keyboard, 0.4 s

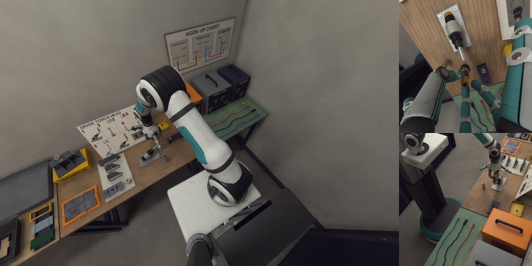R -304 785 497, 0 100 0, 68 0 73, 23, tips 0 -20 147, 113 -36 129, 12 16 146, -11 16 146, -113 -37 129. Base. Camera 1006, 0 83 56, 100 0 0

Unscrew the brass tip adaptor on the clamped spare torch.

> e45 x1 little 2 0 1
